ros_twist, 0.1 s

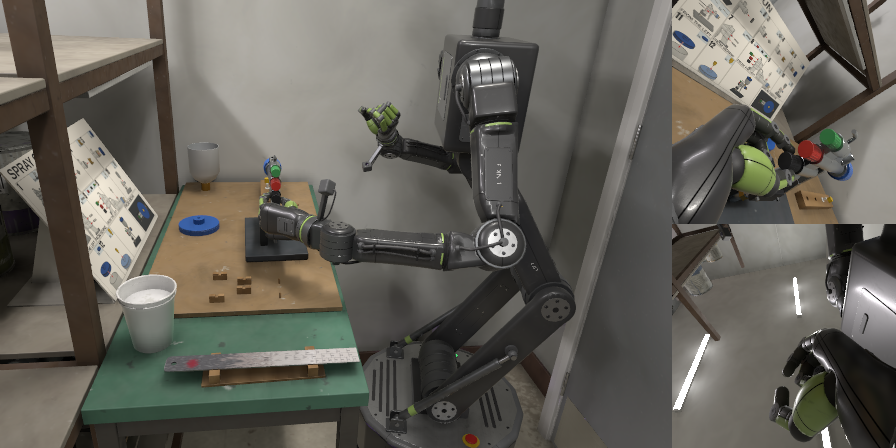R 289 -51 306, 64 30 70, -51 85 10, 5, tips 18 33 106, 18 62 108, 7 44 74, -10 40 66, -21 39 59. L 457 248 148, 26 -97 1, -97 -26 1, 5, tips 9 -33 125, 22 -61 126, 7 -45 69, -10 -41 62, -21 -40 56. Base. Camera 242 1243 534, 7 -91 -40, -99 -10 4

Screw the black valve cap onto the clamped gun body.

right_twist: {linear: {x: 0.000, y: 0.000, z: 0.000}, angular: {x: 0.00, y: 0.00, z: 0.00}}
right_gripper: {position: 0.005}
right_thumb: {thumb_x: 0.000, thumb_y: 0.000, thumb_z: 0.000}
right_index: {index_x: 0.000, index_y: 0.000, index_z: 0.000}
right_middle: {middle_x: 0.000, middle_y: 0.000, middle_z: 0.000}
right_ring: {ring_x: 0.000, ring_y: 0.000, ring_z: 0.000}
right_little: {little_x: 0.000, little_y: 0.000, little_z: 0.000}
left_twist: {linear: {x: 0.000, y: 0.000, z: 0.000}, angular: {x: 0.00, y: 0.00, z: 0.00}}
left_gripper: {position: 0.000}
left_thumb: {thumb_x: 0.000, thumb_y: 0.000, thumb_z: 0.000}
left_index: {index_x: 0.000, index_y: 0.000, index_z: 0.000}
left_middle: {middle_x: 0.000, middle_y: 0.000, middle_z: 0.000}
left_ring: {ring_x: 0.000, ring_y: 0.000, ring_z: 0.000}
left_little: {little_x: 0.000, little_y: 0.000, little_z: 0.000}
cmd_vel: {linear: {x: 0.000, y: 0.000}, angular: {z: 0.00}}
